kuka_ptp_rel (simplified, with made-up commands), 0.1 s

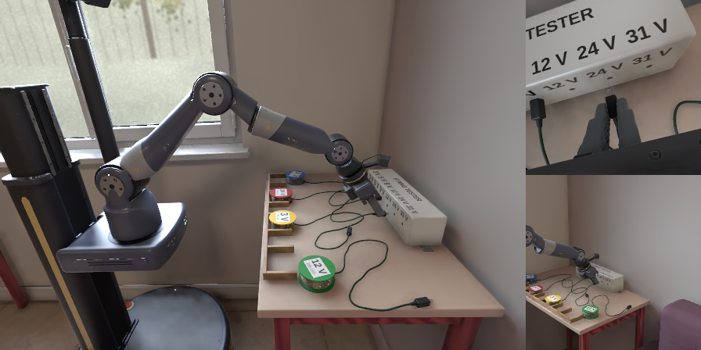R joints 2 58 54 1 34 -1, 779 -19 54, 56 -1 -83, -2 -100 0, 12. Torso joints 380. Base. Camera 491 -678 444, -5 92 -38, 100 3 -5

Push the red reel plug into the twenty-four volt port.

PTP_REL {A1 0.09, A2 0.45, A3 -0.97, A4 -0.06, A5 0.59, A6 -0.38}
GRIP(0.0)
